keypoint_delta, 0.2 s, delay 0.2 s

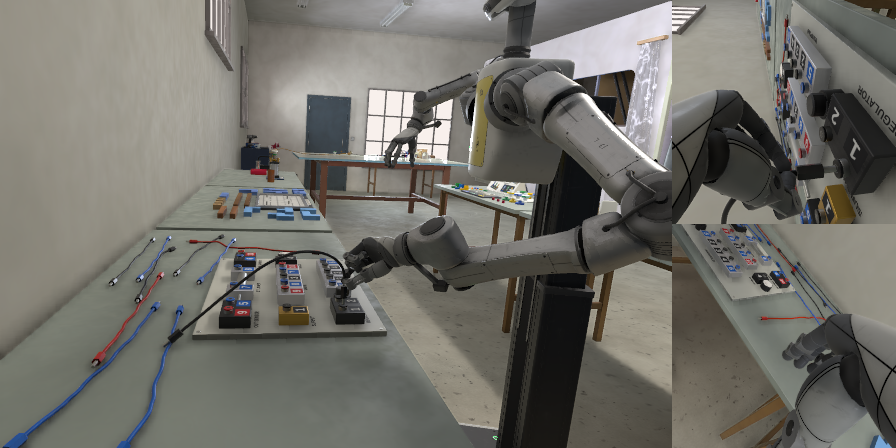R 268 97 1741, 0 100 0, -80 0 -60, 104, tips 9 -10 133, 25 112 135, 7 113 135, -11 113 131. L 30 299 881, -80 60 -5, 16 13 -98, 0, tips 18 -42 122, 19 -59 124, 7 -49 67, -11 -47 60. Base. Camera 400, 1 20 98, 100 -5 0

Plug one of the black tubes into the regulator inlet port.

R500500500t500500500i500500500m500500500r500500500 L500504500t501487495i502512493m500500500r500500499 B500500500
